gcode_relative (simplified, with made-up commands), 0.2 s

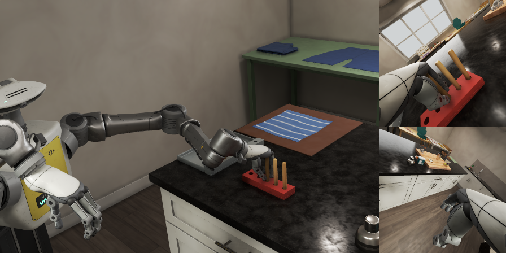R 542 -384 1246, 0 0 -100, 100 0 0, 71, tips 11 7 134, 25 95 136, 6 95 135, -11 96 131. L 791 356 963, 17 17 -97, -68 -69 -24, 6, tips 16 -35 134, 25 -58 135, 7 -56 135, -11 -52 132. Base. Camera 1103 -1010 1791, -36 84 -40, 93 35 -11

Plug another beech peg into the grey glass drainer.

T1 G91 G1 X0.4 Y0.3 Z-0.1
T2 G91 G1 X0.4 Y0.5 Z15.1 A0.0 B0.0 C0.0 S0.0
T2 M100 (middle) -0.8 1.1 0.4
